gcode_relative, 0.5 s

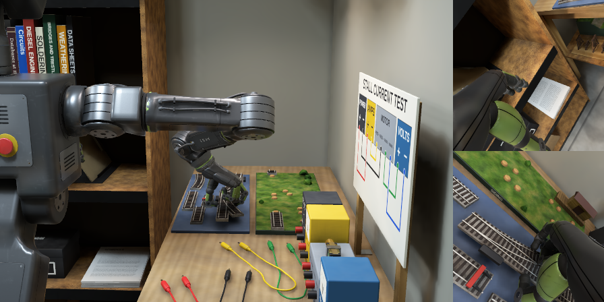R 313 -464 21, 0 0 -100, 13 -99 0, 26, tips 16 19 107, 17 76 108, 6 44 68, -10 40 60, -21 40 54. L 452 28 110, 0 1 -100, -87 49 1, 96, tips 15 12 123, 21 -106 124, 4 -106 125, -12 -107 122, -28 -104 102. Base. Camera -1030 -531 509, 97 5 -24, 5 -100 0

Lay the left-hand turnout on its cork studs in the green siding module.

T1 G91 G1 X72.4 Y-44.6 Z45.7 A-0.2 B0.1 C0.0 S11.5
T1 M100 (middle) 0.0 0.1 -3.3
T1 M100 (ring) 0.2 1.2 -2.2
T1 M100 (little) -0.7 -0.1 -2.3
